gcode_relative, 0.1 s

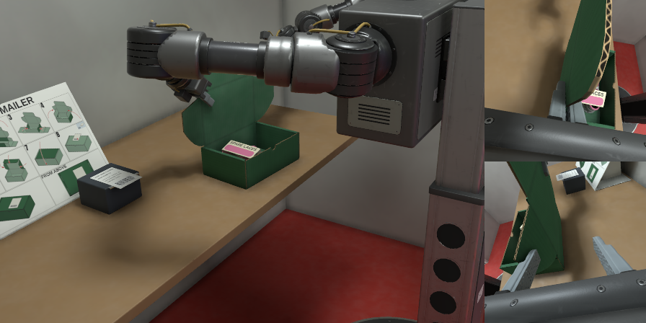R 584 -191 185, 6 88 -47, 100 -7 0, 82. L 573 63 209, -7 -71 -71, -100 10 0, 3. Base. Camera -397 1262 730, 53 -74 -42, -82 -57 -5

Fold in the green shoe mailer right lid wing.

T1 G91 G1 X-8.4 Y10.8 Z1.0 A0.0 B0.0 C0.0 S84.7
T2 G91 G1 X0.0 Y0.0 Z0.0 A0.0 B0.0 C0.0 S0.1
